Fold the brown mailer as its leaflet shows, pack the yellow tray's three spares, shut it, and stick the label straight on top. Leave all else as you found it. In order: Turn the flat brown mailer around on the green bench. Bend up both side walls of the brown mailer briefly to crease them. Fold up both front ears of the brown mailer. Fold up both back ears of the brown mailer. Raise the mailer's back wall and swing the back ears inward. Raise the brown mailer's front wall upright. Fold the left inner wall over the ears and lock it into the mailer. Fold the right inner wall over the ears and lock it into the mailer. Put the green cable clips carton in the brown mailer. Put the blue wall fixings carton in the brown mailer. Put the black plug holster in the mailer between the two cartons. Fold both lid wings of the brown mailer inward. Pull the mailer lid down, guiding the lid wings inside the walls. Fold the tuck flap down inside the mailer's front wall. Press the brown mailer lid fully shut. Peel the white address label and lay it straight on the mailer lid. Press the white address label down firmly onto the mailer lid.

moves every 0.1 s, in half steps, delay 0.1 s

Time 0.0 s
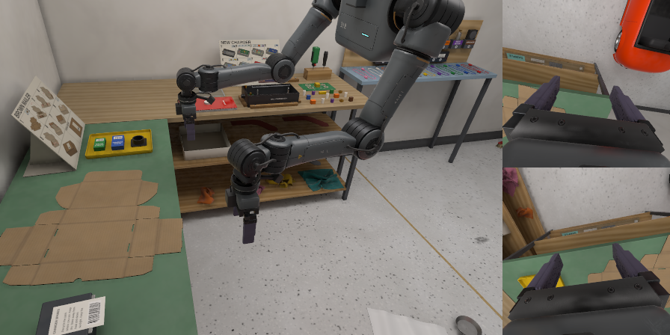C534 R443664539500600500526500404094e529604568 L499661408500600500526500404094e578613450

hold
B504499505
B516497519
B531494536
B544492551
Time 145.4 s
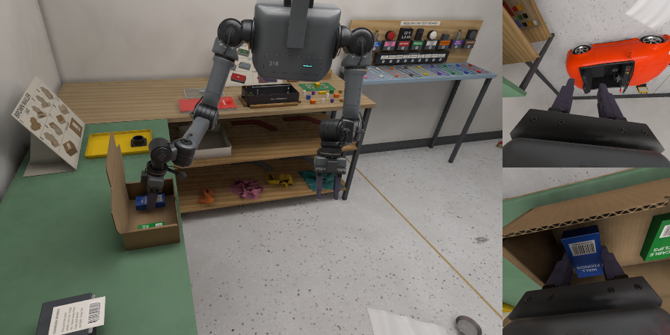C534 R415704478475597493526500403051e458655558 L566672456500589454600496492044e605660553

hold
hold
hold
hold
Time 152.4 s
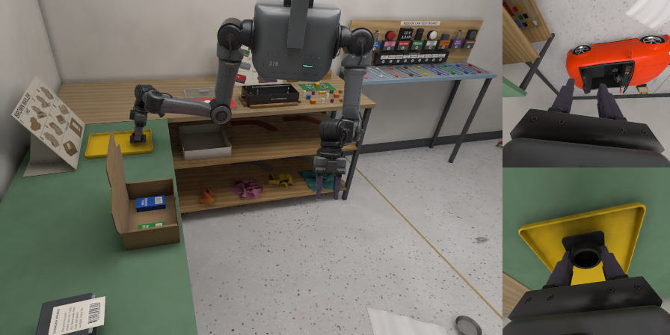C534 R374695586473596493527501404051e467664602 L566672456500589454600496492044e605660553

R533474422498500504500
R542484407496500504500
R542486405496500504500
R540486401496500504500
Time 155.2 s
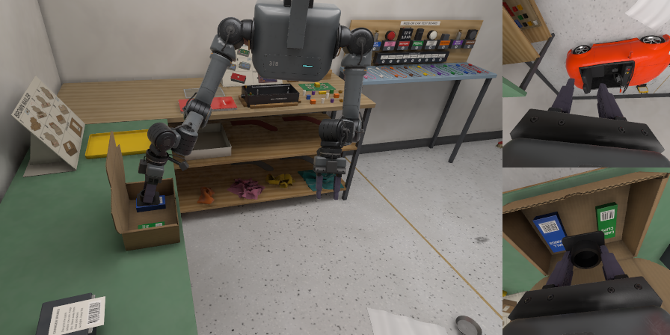C534 R420681461472595485526493404051e450648550 L566672456500589454600496492044e605660553

hold
hold
R500518500502500500500
R500536502504500500500
R502554502506500498500
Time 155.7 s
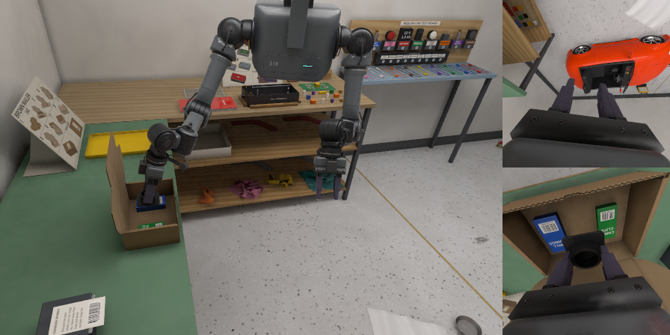C534 R420684461472595486526494404051e452648550 L566672456500589454600497492044e605660553

R500568502508500497500
R502572502510500497500
R500566502508500497500
R500548502
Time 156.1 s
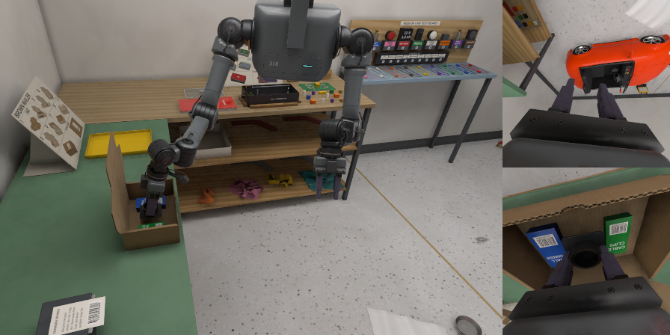C534 R420697461474596492526499404051e458649547 L566672456500589454600496492044e605660553

R500528502500500500510
R500512502500500500507
hold
hold
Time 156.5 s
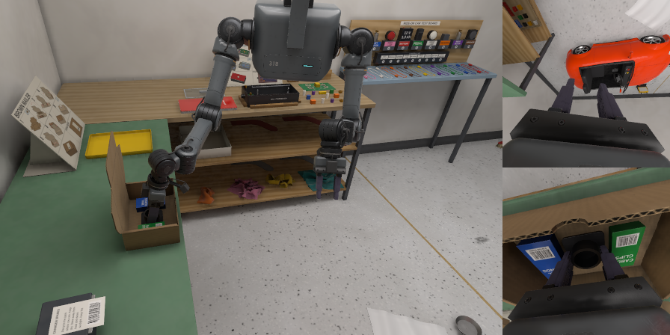C534 R420704461475597493526500403051e461649546 L566672455500589454600496492044e605660553

hold
R500502500
hold
hold
hold
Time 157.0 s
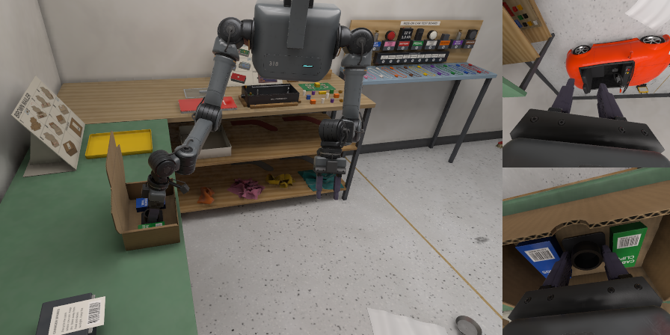C534 R420704461475597493526500403058e461649546 L566672456500589454600496492044e605660553

R500488500
R500470500
R498446498498500502500
R498428498494500502500
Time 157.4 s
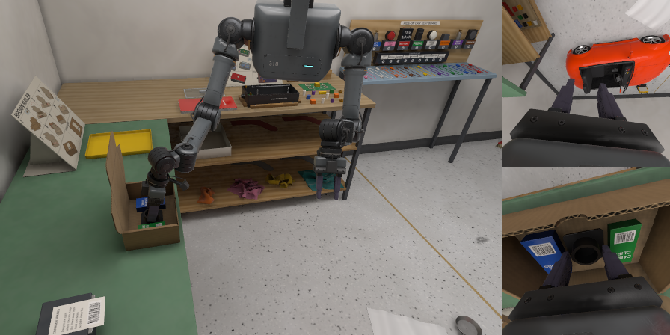C534 R420698461474596492526499404058e458649547 L566672456500589454600496492044e605660553

R498420498490500503500
R502420502486500505500
R517432515480500507500
R534448532478500507500
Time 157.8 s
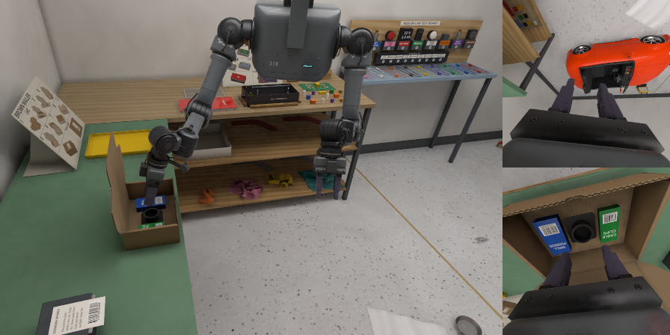C534 R421681462470594482527490404058e449649553 L566672455499589454600497492044e605660553

R551464551486500503500
R560472560e435488550
R560476562508500495500
R554480561516500493500
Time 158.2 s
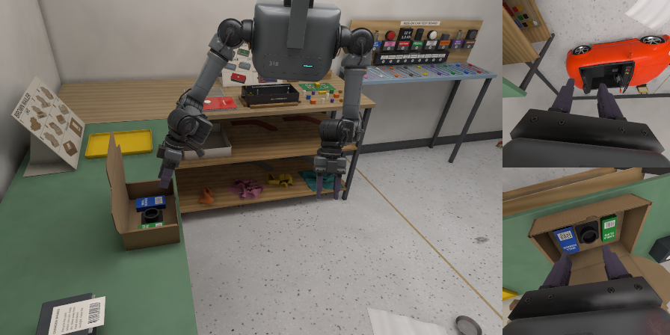C534 R434673475470593477527486405058e436647564 L566672456500589454600497492044e605660553

R541486545516500493500e481492515
R526490528512500495500e515518519
R513496513e521520515
Re510508507
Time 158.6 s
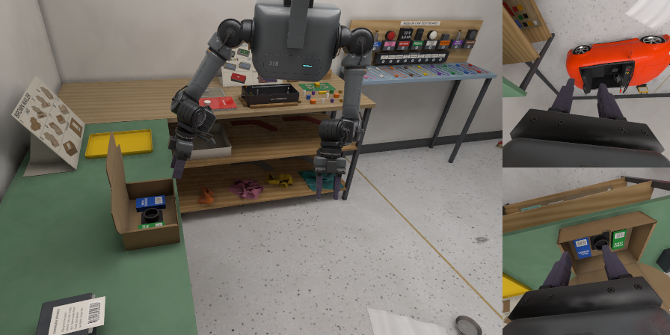C534 R440671482473595485527492404058e436648568 L566672456500589454600496492044e605660553

R498500500
hold
hold
hold
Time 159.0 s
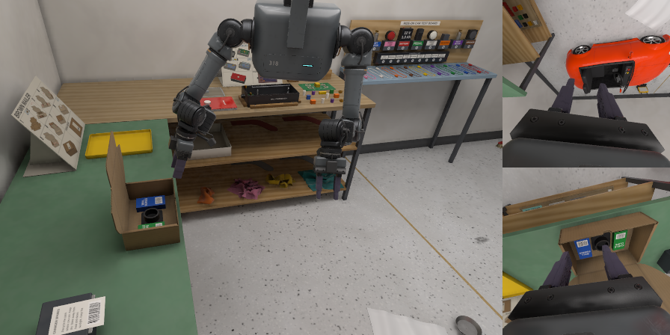C534 R440671482473595485527492404058e436648568 L566672456500589454600496492044e605659553

B502503496
B504506488
B507510479
B511514472
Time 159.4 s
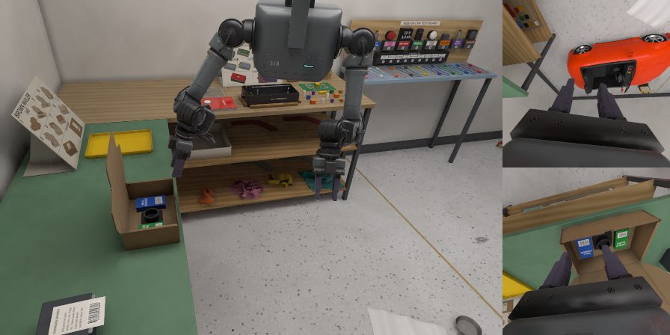C534 R438671484472595486523492403058e438648570 L563672453498589454599496489044e606659549

B514518464
B517522456
B520525449
B523527444
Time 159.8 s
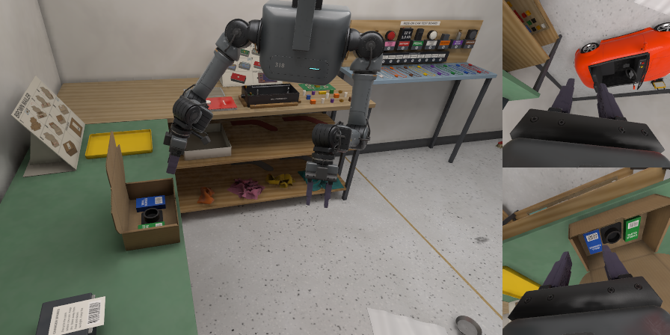C534 R433671490471595490511492401058e443648576 L553672444492589455597496476044e608659533

B525530438
B527532433
B529534428
B530536425
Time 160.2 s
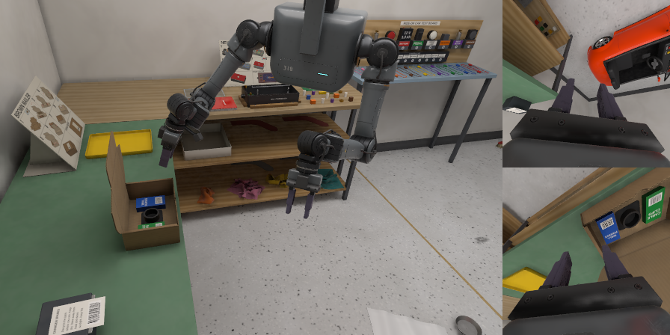C534 R426671502470595496490492401058e454648583 L533672432483589457590496457044e606659508

B531537422
B532538420
B533538419
B533538419
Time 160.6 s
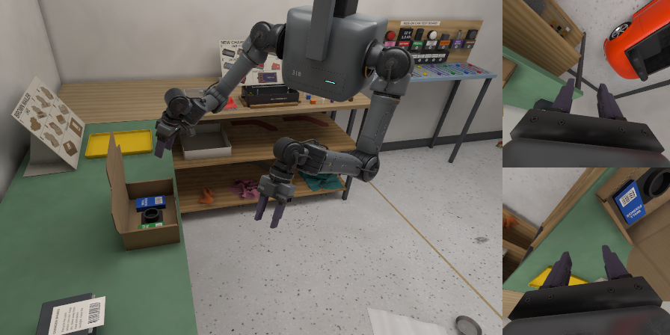C534 R421671517469595503466492406058e468648590 L508672423473589463577496436044e597659480

B532538420
B531537422
B530536425
B529535427
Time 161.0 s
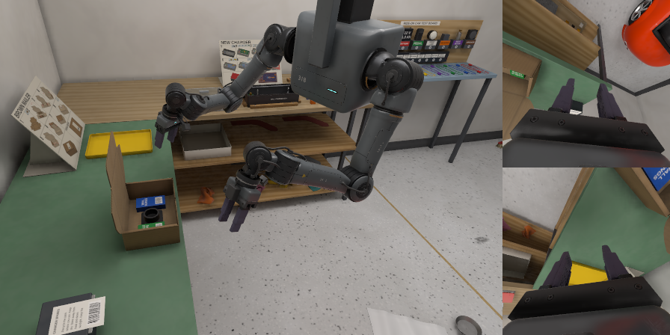C534 R420671533471595511445492417058e483648592 L482672421465589470559496419044e581659454

B528533431
B526531437
B523528442
B520525448
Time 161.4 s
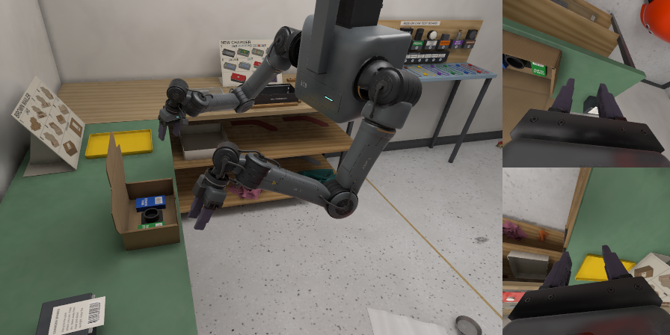C534 R421671546474595516429492430058e495648591 L460672423460589478542496409044e564659437

B517522455
B515518462
B512515470
B508511478
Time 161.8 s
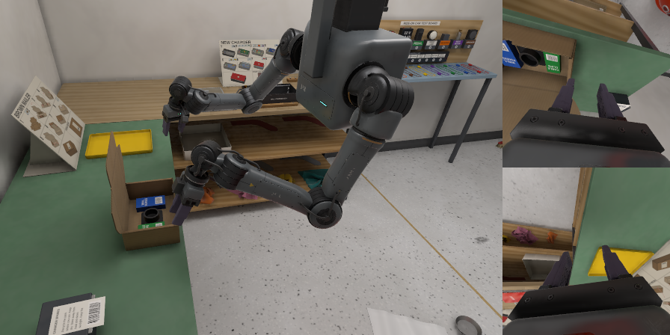C534 R424671554476595519421492439058e502648590 L447672428457589483531496405044e552659428

B505507486
B502503494
hold
hold
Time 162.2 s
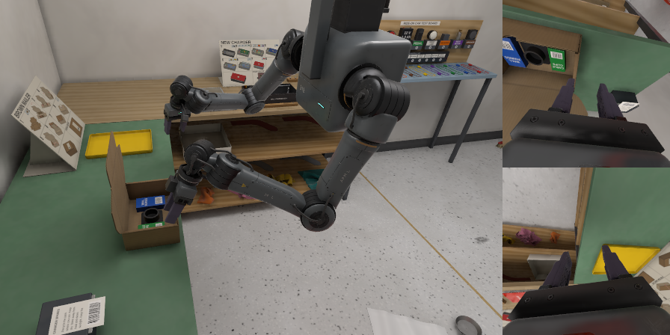C534 R424671556476595520420492441058e504648590 L444672429457589484528496404044e550659426

hold
hold
Le504500489
hold
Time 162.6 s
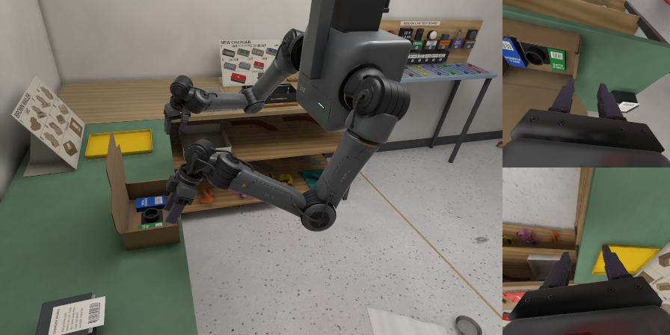C534 R424671556476595520420492441058e504648590 L444672429457589484528497404044e550659426

Le501496484
hold
Le495496484
hold
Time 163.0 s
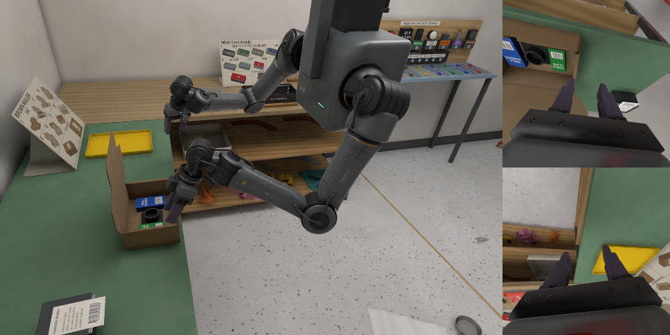C534 R425671556476595520420492441058e504648590 L444672429457589484528497404044e550659423

Le490492484
hold
Le486492485
R500500500500500500486 L500500500e481490486
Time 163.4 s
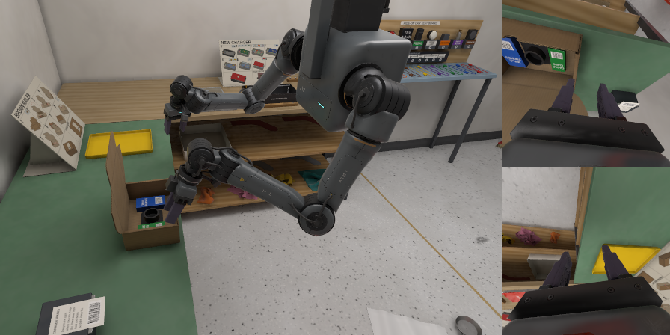C534 R425671556476595520420492441058e504648590 L445672429457589484528497404044e548657420

R495494490501492504500 L495490494500508500500e487494502
R489490480499480510500 L488480490500516500500e491500522
R487488473500472515500 L482470484500524500500
R484484470501470517500 L479464479499532502500
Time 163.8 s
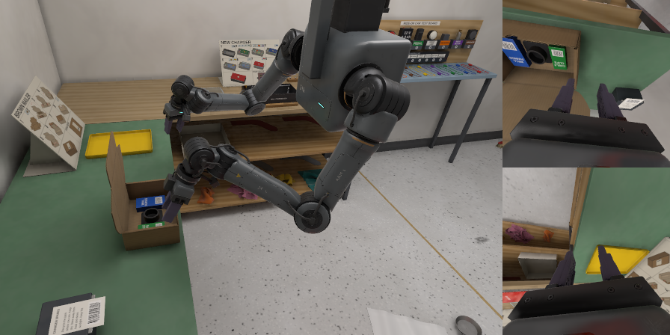C534 R423669552468593516429487431044e506650588 L442668427455589489517497401044e545657424

R483482466501468517500 L477460478499534504500
R483484466501468517500 L477460478498534506500
R483484466501468517500 L477460478495534509500
R483484466504468516500 L477460478494534513500
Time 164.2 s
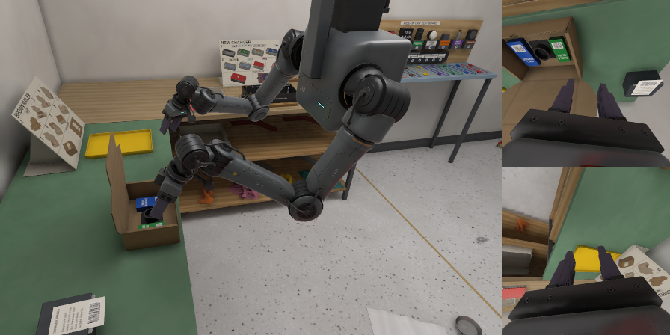C534 R419666544453588507450480416044e510655581 L437659422450587501490495401044e540656436

R483482466505468516500 L475460478492532512500
R485482466504468514500 L475462478491532510500
R486482464506468508500 L475466480493534504500
R486484464506468506500 L476472484495534496500
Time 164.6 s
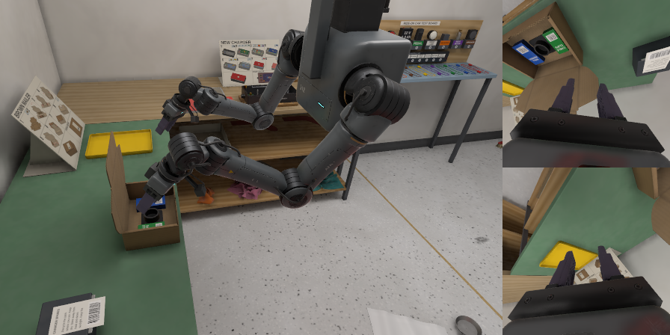C534 R416662537445583498474480406044e514659571 L432651417446584510465489407044e532651443

R485482466509466505500 L474480490496534493500
R488484465509466505500 L475488492497532491500
R488484465507468504500 L474496496497532489500
R488484463507468504500 L473502498499534489500
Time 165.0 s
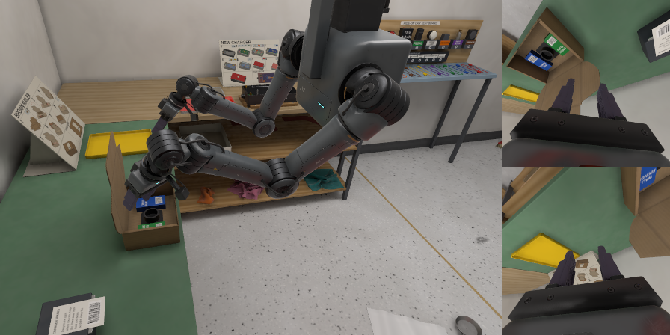C534 R413658529443581488500485401044e514660558 L426649416456587521442490419044e521642442

R488484465507468504500 L473504500499534489500
R487484467507468504500 L472504502499534489500
R490484465508468502500 L473506500501534490500
R490484464508468502500 L471504499501532490500
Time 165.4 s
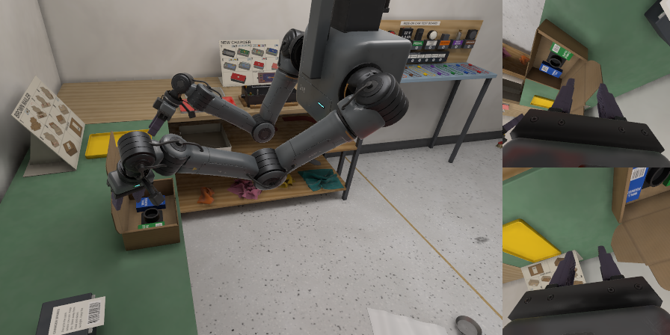C534 R410654521445581479525491403044e513659546 L420650416470590531422496438044e511632438

R490484465508466500500 L473504500500530492500
R490484465509466499500 L477504501502526494500
R490486465509468497500 L487502500501516496500
R491486468509468497500 L496500499501506498500
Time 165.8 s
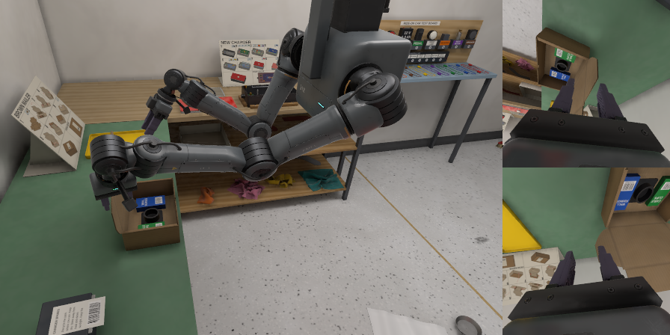C534 R408651513452583471549497413044e508655537 L415650416482591536411501454044e505622433

R490488470507466498500
R489490474507466498500
R487492473507468498500
R486494477507468498500
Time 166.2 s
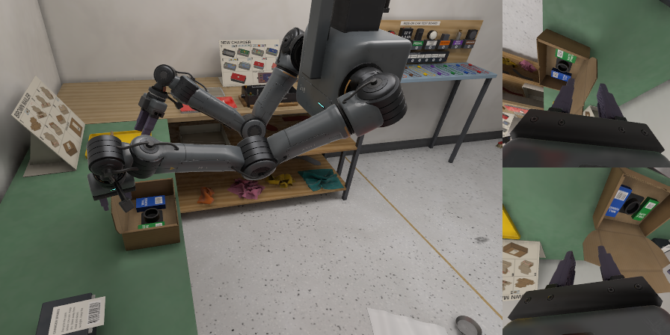C534 R405649507462586465569501428044e502650530 L415650416482591537411501454044e505622433

R485496481507466498500
R485498481507466498500
R484500483505468497500
R483502486505468497500
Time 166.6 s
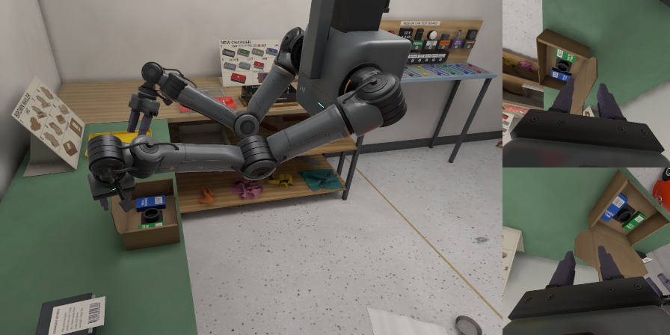C534 R402648503474588461586502448044e496644525 L415650416482591537411501454044e505622433

R483504488505466497500
R483504488505466497500
R483504488505466497500
R483504488505466497500
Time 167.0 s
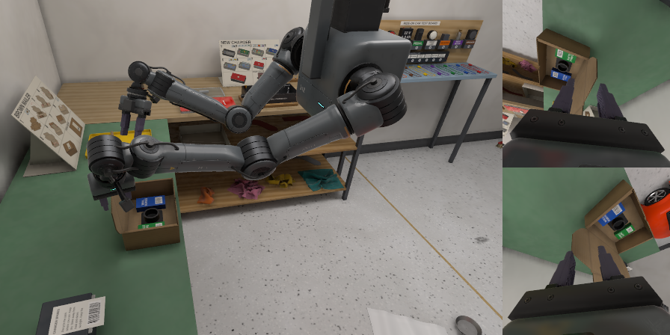C534 R398649500486590459596502473044e488636523 L415650416482591537411501454044e505622433

R482504490503468497500
R482502490503468497500
R484502491503468497500
R486502491502472499500
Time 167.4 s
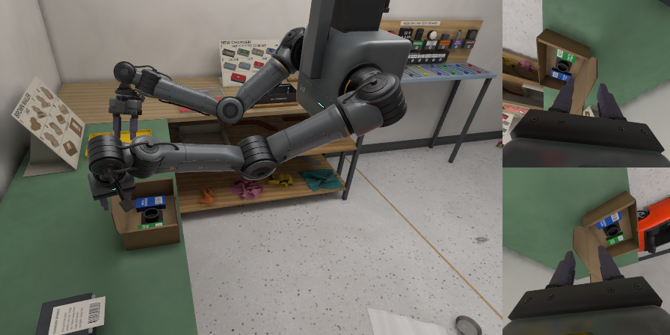C534 R394650498500591459600500498044e481628523 L415650416482591537411501454044e505622433

R491502495500482500500
hold
hold
R500500500
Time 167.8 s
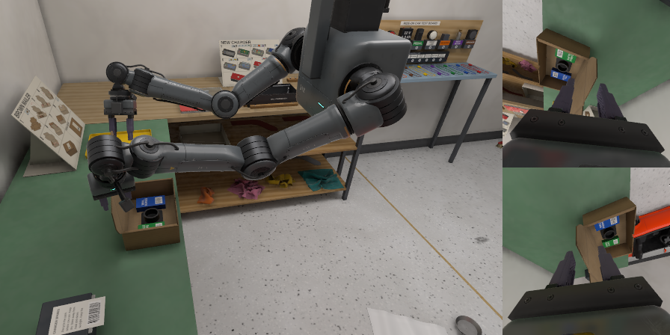C534 R393650497503591459600500506044e478625524 L415650416482591537411501454044e505622433

hold
hold
R499518491 L496516507
R498534485 L490532514499502502500
R501536484 L490538514
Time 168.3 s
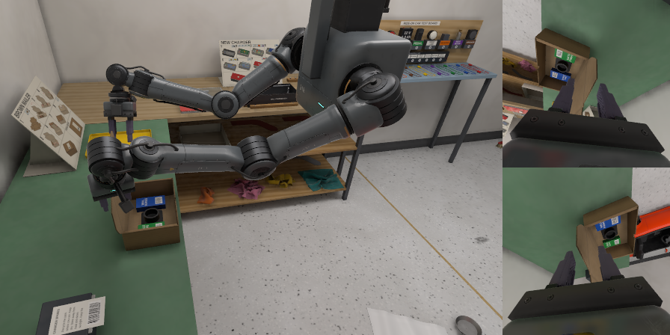C534 R393653496503591459600500506044e478625524 L414653417482591537411501454044e505622433

R498530485 L493530510
R499518491 L496518507
hold
R500500500
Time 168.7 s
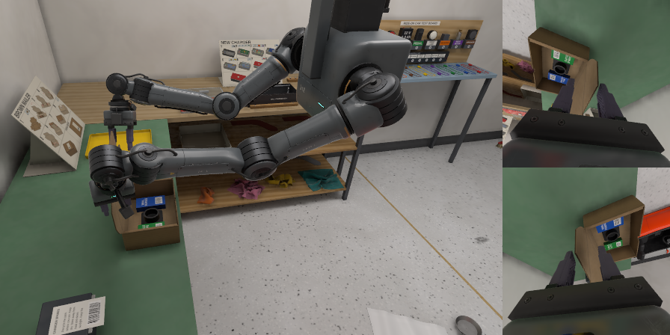C534 R393658493503591459600500506044e479627524 L413658419482591537411500455044e505623434

R500500500502500501460 L500500500498500499460
R500500500502500501460 L500500500498500499460
R500500500500502500460 L501500498500500500460
hold
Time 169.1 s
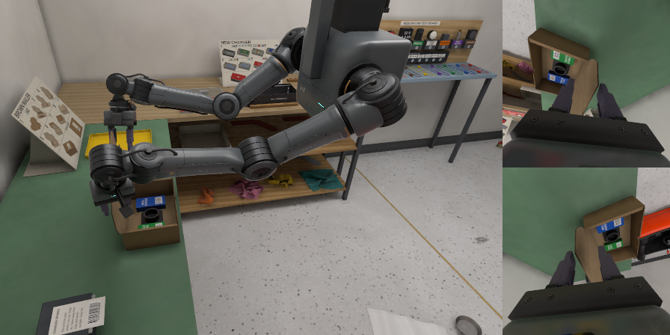C534 R393658493502592460600500505042e480627524 L413658419482592536411500455032e505623434

R500500500500500500460 L500498500500500500468
R500498500500500500472
hold
hold
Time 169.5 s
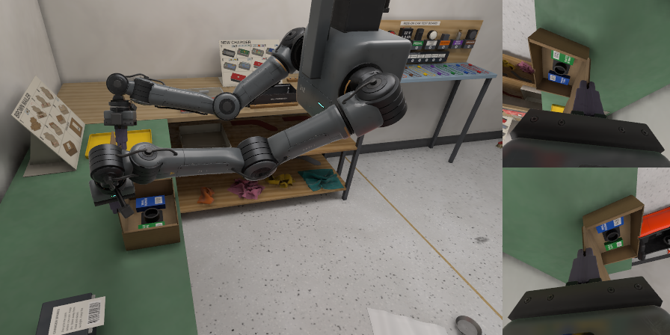C534 R393658493502592460600500505002e480627524 L413658419482591536411500455002e505623434

hold
hold
hold
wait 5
R502498501499506502500 L502500501500492500500
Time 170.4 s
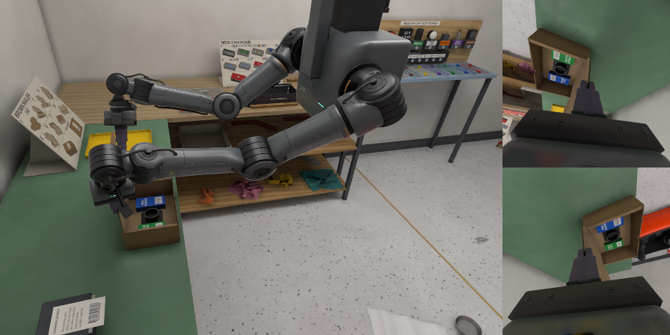C534 R393658493502592460600500505002e480627524 L413658419482591536411500455002e505623434

R504498501499514502500 L504500501499484502500
R508500502500518500500 L508502502499482502500
R508500502500520500500 L507502504500480500500
R506500500499522502500 L507500504500478500500
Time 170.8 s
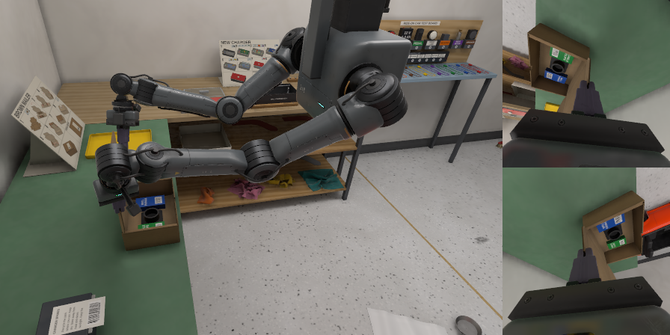C534 R394658493497592460600501494002e483631523 L414658419477591534417499444002e508627437

R506500500499524502500 L507500504500476500500
R508500500498524499500 L506500506500476500500
R511500499500526500500 L506500506499474502500
R511498497499528502500 L508502507499472502500
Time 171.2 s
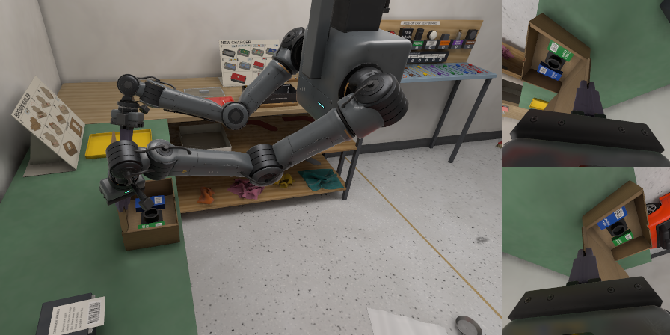C534 R396658493490591460598501478002e487634522 L416658421471591529427499432002e511631439

R511500497499528502500 L508502507499472502500
R509500497498528499500 L508502509500472500500
R509500497498530499500 L508500509500470500500
R510500495499532502500 L508500509501468502500
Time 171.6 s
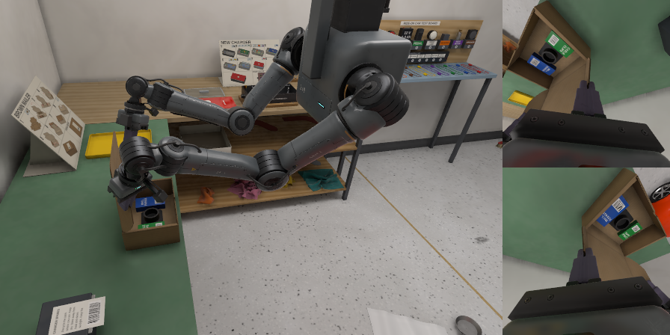C534 R398658492480591463589502455002e493641523 L418658423464591521446498416002e517638441

R512500495499532502500 L507502511501468502500
R512500495498532501500 L505502512501468502500
R511500493498532501500 L505502512501468502500
R516504495496532507500 L513504512500468508500
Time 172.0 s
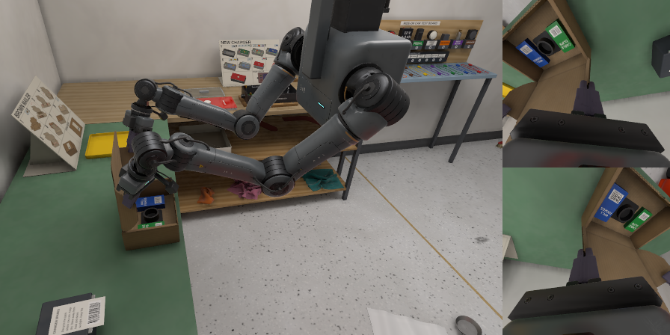C534 R401658491470590469575502434002e497646527 L419658425458590512468498405002e522643441

R522506496493534515500 L518506516500466515500
R528510496491534516500 L522510517499466518500
R526510496491534516500 L520512517500466519500
R523508494489532515500 L516510515502468520500
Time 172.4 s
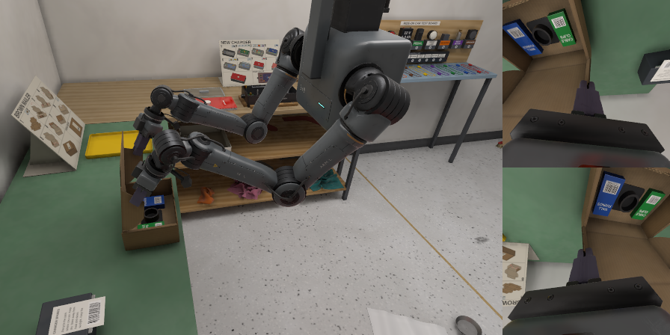C534 R406660490452584474555506417002e506654536 L423660428445584498495494400002e533652440

R521510494489532515500e521520542 L516512517502468520500e538524493
R521512494487532515500e512514541 L514512517502468520500e531518493
R519512493488530513500 L514512517505470518500
R519510493486530512500 L512512516507470519500
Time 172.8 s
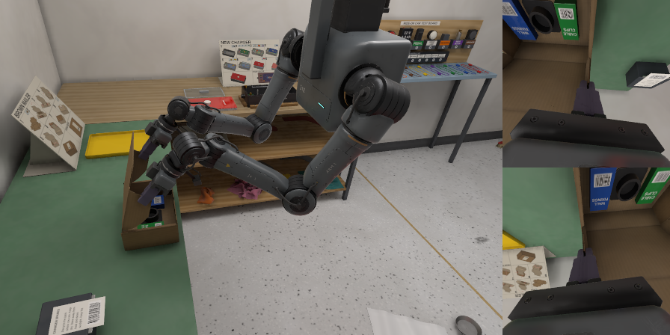C534 R411663489437575480532502405002e510658546 L427662432435575485520498402002e540656438

R517510493485528514500 L512514514505472518500
R516512496489518515500 L513514512502480520500
R515514500491510516500 L514516509500490519500
R518516503493504517500 L515518507499496518500
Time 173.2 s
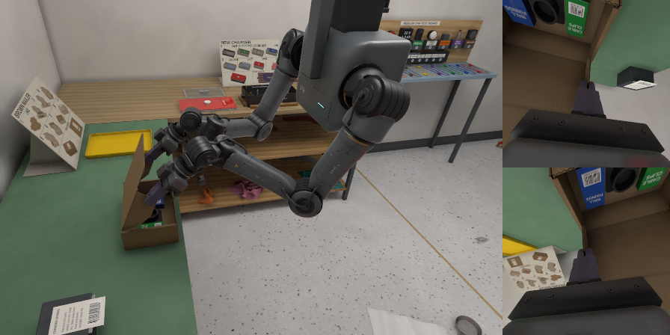C534 R414665488425565484518496402002e513660551 L429665435428565476535504406002e548659441

R516516503495502517500 L513518504497500518500
R513514504495500517500 L512518502495500517500
R511514504495500515500 L512516502495500517500
R509514505497500516500 L510516501495502515500
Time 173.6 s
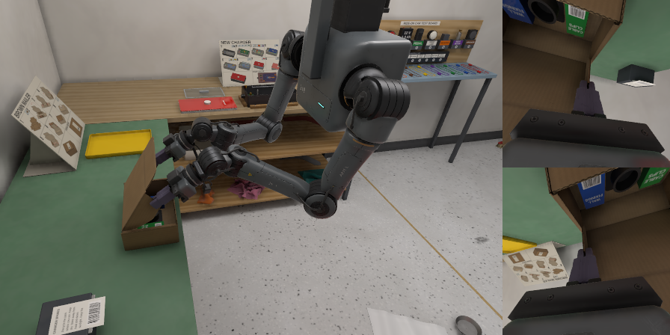C534 R418669489417553482518494402002e523663555 L432669435420553474534506406002e559663443

R509514505500498515500 L510516501493504515500
R509514505500494515500 L510514501492506512500
R506512506502492513500 L508514500491508510500
R506512508504492514500 L507514498491508510500
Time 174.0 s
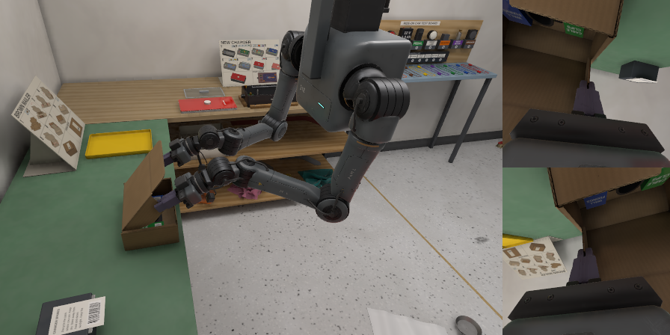C534 R419672490413544478523497403002e528664562 L434672435414544474530503405002e567664440

R505508506505494512500 L507512498491508508500
R503506503502496507500 L504508499494504505500
L500504500498502501500
hold
